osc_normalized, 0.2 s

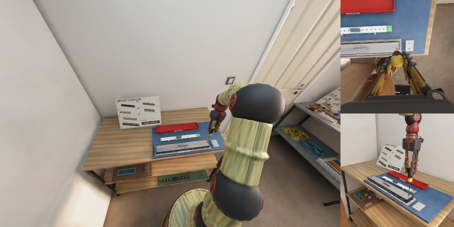R 451 -353 227, 0 0 -100, -24 -97 0, 30. Camera 54 156 901, 69 -28 -67, -38 -93 0

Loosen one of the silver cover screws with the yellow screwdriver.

[0.001, -0.004, 0.005, 0.001, 0.002, -0.006, 0.99]
